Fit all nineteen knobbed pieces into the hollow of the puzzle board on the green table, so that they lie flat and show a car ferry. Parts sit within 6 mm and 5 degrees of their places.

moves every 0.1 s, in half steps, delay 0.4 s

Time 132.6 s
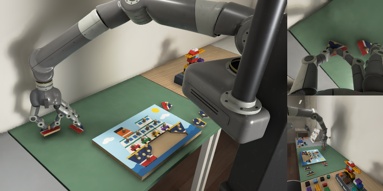C531 R426682483500600500595500532007t500483675i530612667m500514678r470613666e508553489

R623494503499496497500
R626500502
R625500504
R623500503499498497500e542450518
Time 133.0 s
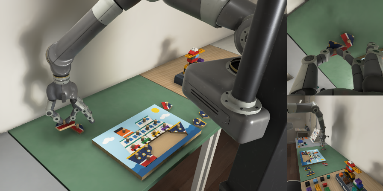C531 R446675484499600501595501532007t500483675i530606671m500514678r470604672e518535498

R623500503e540454513
R625502504500498500500e534456505
R623500503
R618498502501498498500
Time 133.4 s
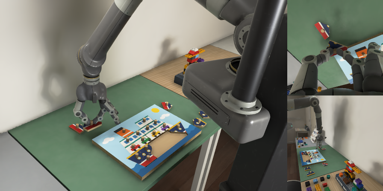C531 R473675485499600500594500533007t500483675i530607671m500514678r470599675e528522502

R611500502e525476502
R609502503499498497500e547490529
R613502504e572502549
R616500505e590510558
